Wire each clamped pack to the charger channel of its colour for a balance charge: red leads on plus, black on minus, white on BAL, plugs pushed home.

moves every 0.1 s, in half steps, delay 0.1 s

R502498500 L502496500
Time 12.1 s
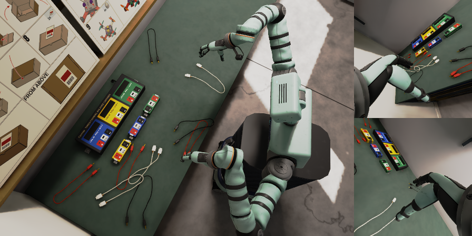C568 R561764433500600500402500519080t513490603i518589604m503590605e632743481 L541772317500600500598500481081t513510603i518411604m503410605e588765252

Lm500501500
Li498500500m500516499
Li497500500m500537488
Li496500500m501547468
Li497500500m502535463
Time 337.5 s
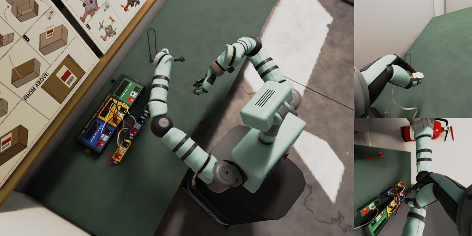C568 R540762392437576515477500403009t512524605i513555605m505536562e611768452 L514799448531594511533500406005t513471604i513445606m505462553e507762347

L457492459493524526500
L457492459493524526500
L457494459495522528500e486492480
L457496459497522528500
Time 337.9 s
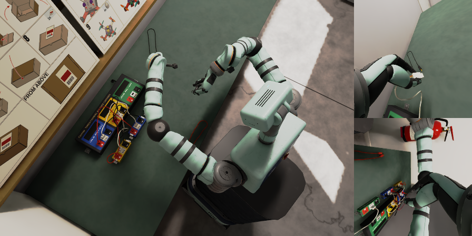C568 R540762392437576515477500403009t512524605i513555605m505536562e611768452 L503798439513599502515500401005t513471604i513445606m505462553e503761341

L457496459497524526500
L459498459497524526500
L459500459499524528500
L459502459501524528500
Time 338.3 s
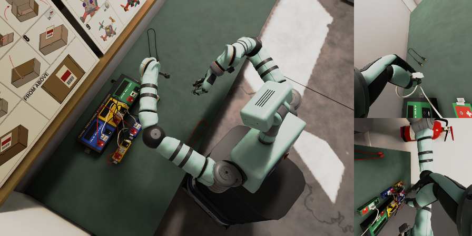C568 R540762392437576515477500403009t512524605i513555605m505536562e611768452 L492798431492600500496500400005t513471604i513445606m505462553e499761333

L461502461503524526500
L463506461503524526500
L465508463503524526500
L467510465505522526500
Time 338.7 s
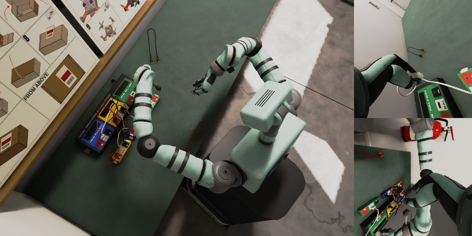C568 R540762392437576515477500403009t512524605i513555605m505536562e611768452 L482800422472596506478500403005t513471604i513445606m505462553e494764323

L469514465507522526500
L471518467509524524500
L475522471509522522500e491524460
L480528480510518520500e493524470
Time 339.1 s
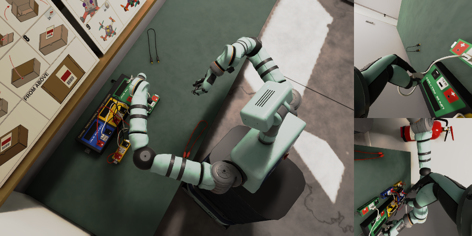C568 R540762392437576515477500403009t512524605i513555605m505536562e611768452 L474804415456588519461500408005t513471604i513445606m505462553e492769313

L488534486508514514500
L494538492
L498532496500502502500
L502518498
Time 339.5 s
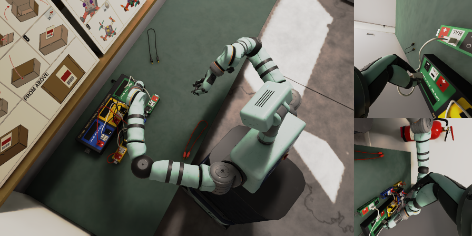C568 R540762392437576515477500403009t512524605i513555605m505536562e611768452 L471811413451583526453500412005t513471604i513445606m505462553e491773309

L502502498
L502498498
hold
hold
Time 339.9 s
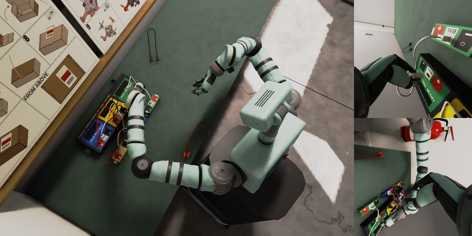C568 R540762392437576515477500403009t512524605i513555605m505536562e611768452 L471814413450583526453500412005t513471604i513445606m505462553e491774309

hold
hold
L504496500
L506496500
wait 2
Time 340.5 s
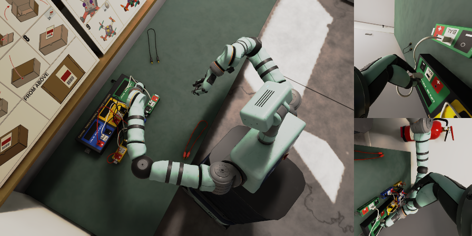C568 R540762392437576515477500403009t512524605i513555605m505536562e611768452 L471814413450583526453500412005t513471604i513445606m505462553e491774310

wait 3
L502498498502488498500
L500500498502474494500
L500502500502470494500
L502502500502472496500
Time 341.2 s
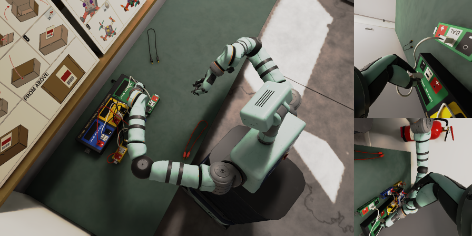C568 R540762392437576515477500403009t512524605i513555605m505536562e611768452 L471814413450584521465502406005t513471604i513445606m505462553e491774310

L502500498502484498500
L502500498
hold
hold
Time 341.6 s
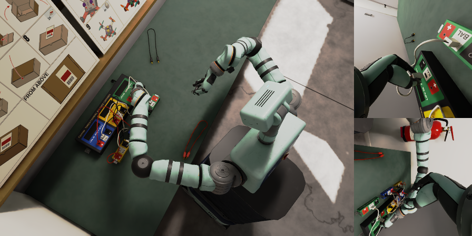C568 R540762392437576515477500403009t512524605i513555605m505536562e611768452 L471815412449585517474503403005t513471604i513445606m505462553e491774310

hold
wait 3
L502500496506498500500i501509498
L502502496514498500500t500492498i501508498m500500501
L502504496
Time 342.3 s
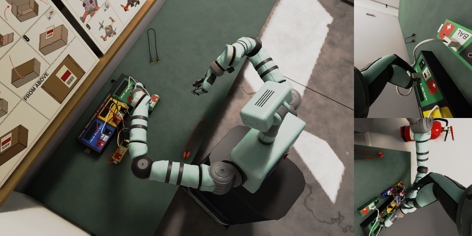C568 R540762392437576515477500403009t512524605i513555605m505536562e611768452 L471816412449584520475508404005t513471604i513445606m505462553e491775308

L502508498t500493498i501508498m500501502
L502508500502498498500
L504504500502496498500i501507498m500501502
L504504498504494498500
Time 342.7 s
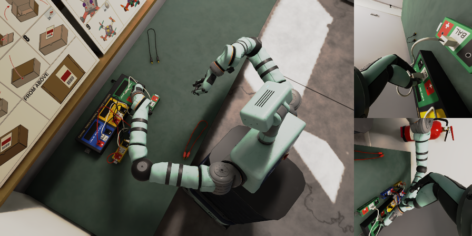C568 R540762392437576515477500403009t512524605i513555605m505536562e611768452 L471818412450584521476510403004t513471604i513445606m505463555e491777308

L502504498506494498500
L502502500
L502502500500498500500t501492498i501510498
Lt501491497i501511497m500499499
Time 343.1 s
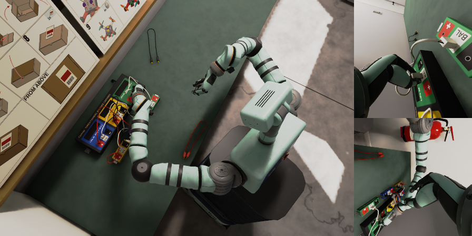C568 R540762392437576515477500403009t512524605i513555605m505536562e611768452 L471818412450583522479513403004t512470604i513444606m505463555e491778307

Lt502490497i502512497m500499498
Lt502488496i502514496
L504500500
L504502500m500500499
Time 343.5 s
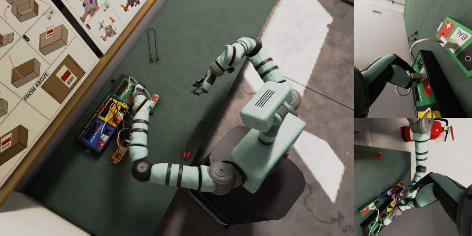C568 R540762392437576515477500403009t512524605i513555605m505536562e611768452 L471818412449583522480513403004t512470604i512445606m505462554e491778307

L504506498502498500500
L504508498504494498500
L502512498502494498500
L502514498502494498500
